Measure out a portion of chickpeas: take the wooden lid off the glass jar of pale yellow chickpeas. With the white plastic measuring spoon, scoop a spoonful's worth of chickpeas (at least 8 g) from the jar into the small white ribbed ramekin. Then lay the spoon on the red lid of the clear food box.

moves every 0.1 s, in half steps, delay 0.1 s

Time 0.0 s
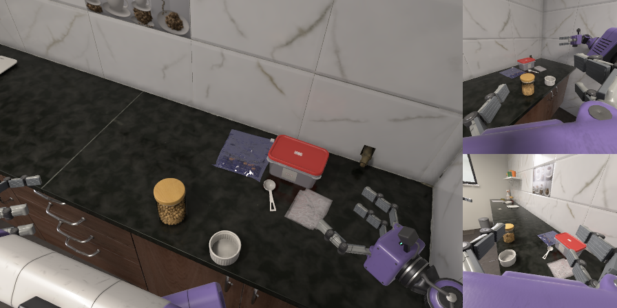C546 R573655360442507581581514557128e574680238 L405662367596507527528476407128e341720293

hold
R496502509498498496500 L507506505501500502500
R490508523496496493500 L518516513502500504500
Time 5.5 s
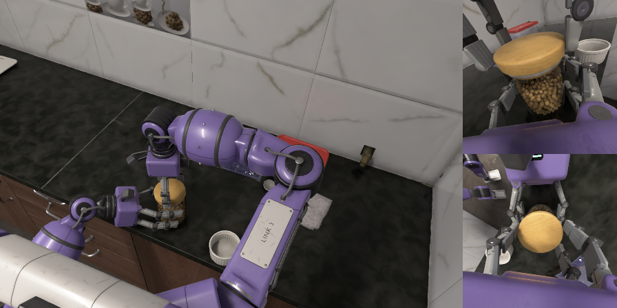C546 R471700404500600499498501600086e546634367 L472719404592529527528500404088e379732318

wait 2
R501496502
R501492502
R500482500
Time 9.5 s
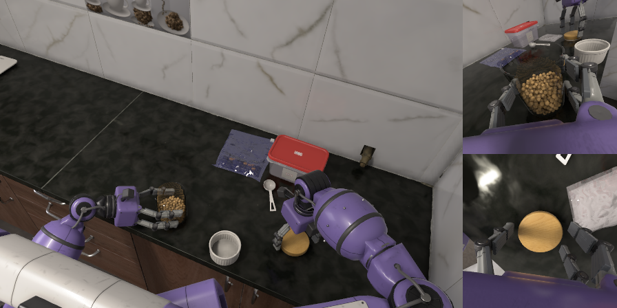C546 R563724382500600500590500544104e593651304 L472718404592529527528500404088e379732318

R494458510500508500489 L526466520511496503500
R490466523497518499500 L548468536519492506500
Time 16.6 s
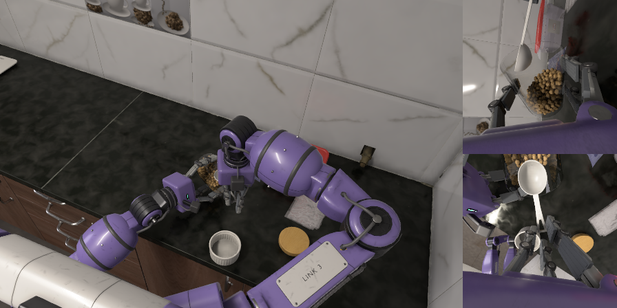C546 R516698397500600500600500507014e577640340 L503708428574511566517593466088e397725332

R493492513512500505500
R497488504518500509500 L499498498503500501500
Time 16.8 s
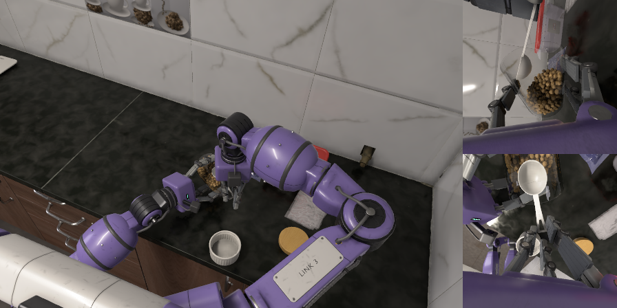C546 R514698400500600501600500507014e576639342 L503708428574511566517592466088e397725332

R501484497522500511500
R501482497525500514500
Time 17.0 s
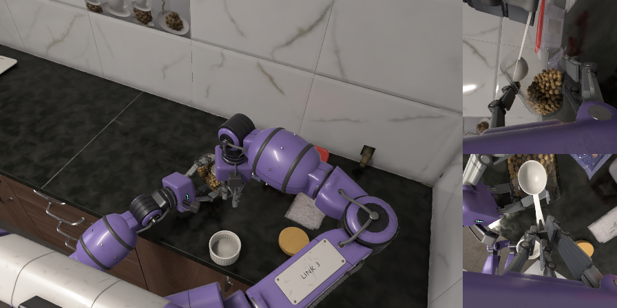C546 R514697401497600507600502507014e578640339 L503708428574511566517593466088e397725332

R499484498525500514500
R499486498525498514500e528514450
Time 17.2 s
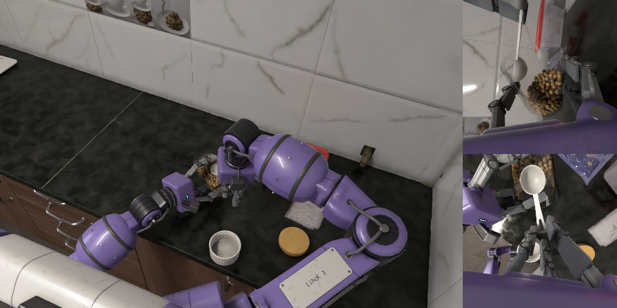C546 R514695401493598516600506507014e581643334 L503708428574511566517593467088e397725332

R499486498524498512500e526516450
R500486500524500512500
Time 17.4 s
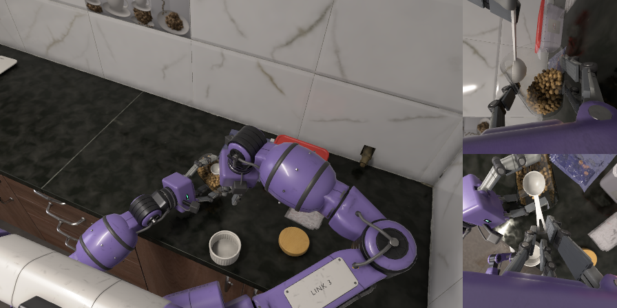C546 R514694401488596525599510508014e584644329 L503708428574511566517593466088e397725332

R498488501524500512500
R500492500519500511500
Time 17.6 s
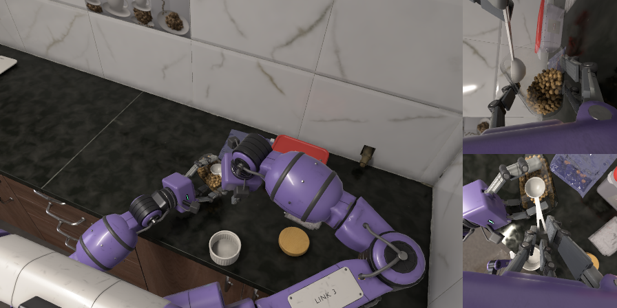C546 R514692400484593534599514510014e587647324 L503708428574511566517593466088e397725332

R500500500507498505500
R501510502492496497500 L500498500
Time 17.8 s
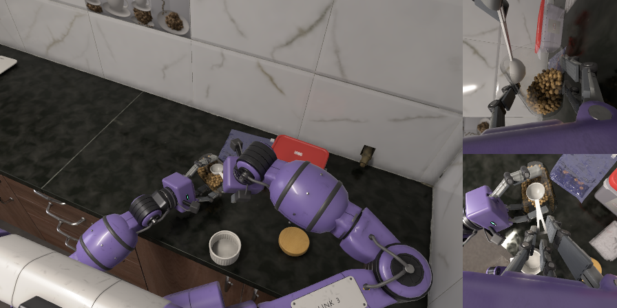C546 R514692401480589541598517511013e589649320 L503708427574511566517593467088e397725332

R500522504479498490500
R498530510473498487500
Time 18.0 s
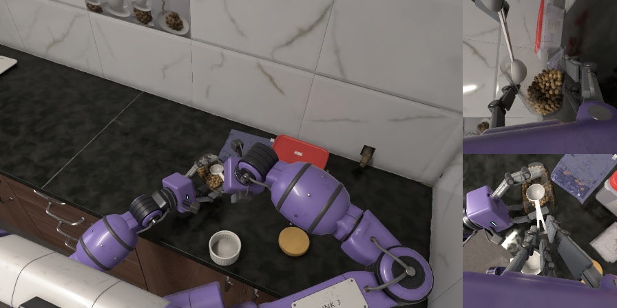C546 R514692401480590539598517512013e588649321 L503708427574511566516593467088e397725332

R494528514478498489500
R489526519485500492500
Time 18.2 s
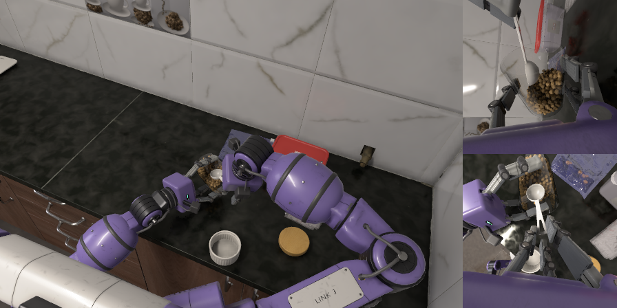C546 R514696402484594529599513511013e586646327 L503708428574511566516593467088e397725332

R489520522493500495500
R488514524
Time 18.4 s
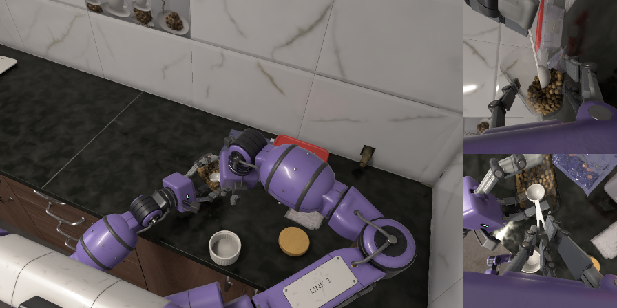C546 R513699404487596523599511510013e583644332 L503708428574511566516593466088e397725332

R489512522
R491516518503500501500
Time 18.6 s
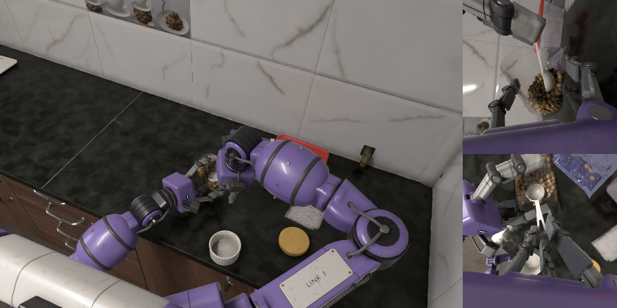C546 R512700407488597522599510510013e581642335 L503708428574511566516593466088e397725332

R494516514506500504500
R495514512512500505500
